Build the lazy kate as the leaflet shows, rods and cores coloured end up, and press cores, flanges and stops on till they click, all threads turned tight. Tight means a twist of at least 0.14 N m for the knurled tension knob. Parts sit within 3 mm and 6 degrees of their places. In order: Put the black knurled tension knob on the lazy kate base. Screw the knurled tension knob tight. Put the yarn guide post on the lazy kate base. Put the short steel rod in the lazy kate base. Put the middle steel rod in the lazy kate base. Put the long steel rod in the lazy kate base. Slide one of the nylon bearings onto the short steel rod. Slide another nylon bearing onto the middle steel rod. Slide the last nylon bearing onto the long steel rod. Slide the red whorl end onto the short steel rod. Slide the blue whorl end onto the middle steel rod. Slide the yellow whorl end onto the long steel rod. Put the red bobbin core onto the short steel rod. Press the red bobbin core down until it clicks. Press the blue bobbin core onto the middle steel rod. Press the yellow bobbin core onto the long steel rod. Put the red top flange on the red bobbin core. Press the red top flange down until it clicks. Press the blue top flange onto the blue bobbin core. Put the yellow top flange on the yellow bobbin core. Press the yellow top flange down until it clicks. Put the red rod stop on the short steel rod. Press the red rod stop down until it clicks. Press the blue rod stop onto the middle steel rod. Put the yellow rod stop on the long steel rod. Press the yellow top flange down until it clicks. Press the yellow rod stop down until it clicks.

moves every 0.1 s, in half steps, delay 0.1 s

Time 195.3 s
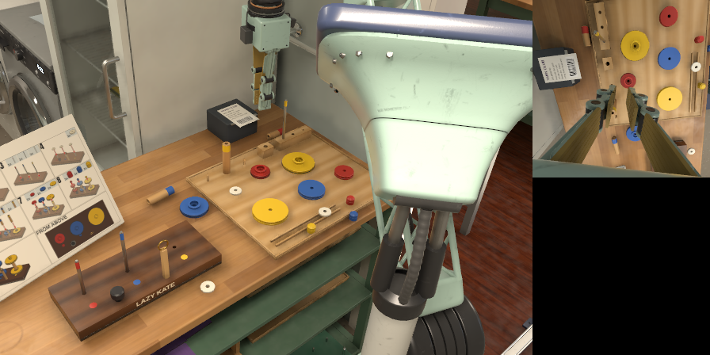C538 R508692588500600499543499410022e544562488

R565512596502500500500
R560518588
R544528566
R524532539
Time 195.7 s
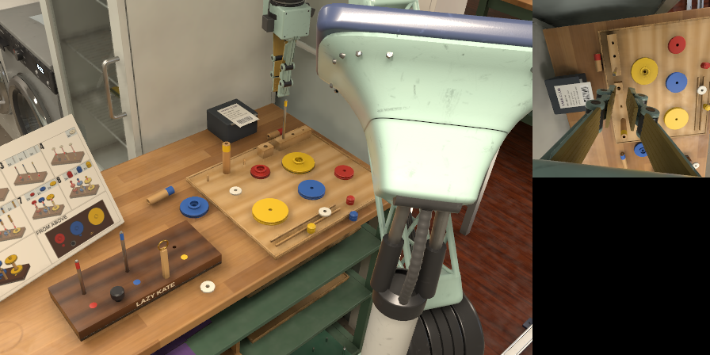C538 R520694607499600498543499410022e548572501

R508524515
hold
R502500500
hold
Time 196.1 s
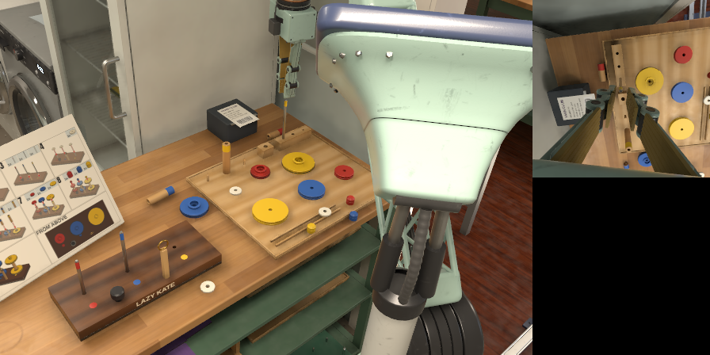C538 R522698610499600499543499410022e549573503

R500504500
R500516500
R500532500
R500556502
